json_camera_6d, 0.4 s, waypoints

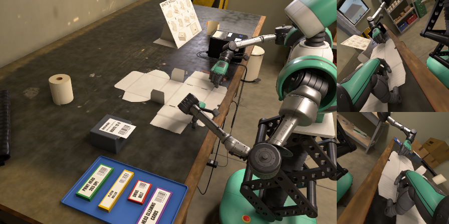R 259 -128 1470, -15 89 42, -44 32 -84, 29, tips 17 15 108, 17 74 107, 6 43 74, -10 40 66, -21 39 60. L 129 39 1229, 1 69 72, -39 67 -64, 29, tips 17 -16 108, 17 -74 107, 6 -44 74, -10 -40 67, -21 -39 60. Base. Camera 748, 5 -81 -59
{"right": {"position": [0.259, -0.128, 1.470], "rotation": [0.885, 0.314, -0.343, -0.439, 0.320, -0.840], "gripper": 0.029, "thumb": [0.017, 0.015, 0.108], "index": [0.017, 0.074, 0.107], "middle": [0.006, 0.043, 0.074], "ring": [-0.010, 0.040, 0.066], "little": [-0.021, 0.039, 0.060]}, "left": {"position": [0.129, 0.039, 1.229], "rotation": [0.922, 0.270, -0.277, -0.387, 0.667, -0.637], "gripper": 0.029, "thumb": [0.017, -0.016, 0.108], "index": [0.017, -0.074, 0.107], "middle": [0.006, -0.044, 0.074], "ring": [-0.010, -0.040, 0.067], "little": [-0.021, -0.039, 0.060]}, "base": [0.000, 0.000, 0.000]}

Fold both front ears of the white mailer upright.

{"right": {"position": [0.258, -0.125, 1.466], "rotation": [0.888, 0.307, -0.343, -0.433, 0.306, -0.848], "gripper": 0.014, "thumb": [0.018, 0.022, 0.106], "index": [0.017, 0.074, 0.107], "middle": [0.006, 0.044, 0.074], "ring": [-0.010, 0.040, 0.066], "little": [-0.021, 0.039, 0.060]}, "left": {"position": [0.132, 0.037, 1.233], "rotation": [0.921, 0.268, -0.282, -0.388, 0.676, -0.626], "gripper": 0.014, "thumb": [0.017, -0.022, 0.106], "index": [0.016, -0.074, 0.108], "middle": [0.006, -0.044, 0.074], "ring": [-0.010, -0.040, 0.067], "little": [-0.021, -0.039, 0.059]}, "base": [0.000, 0.000, 0.000]}
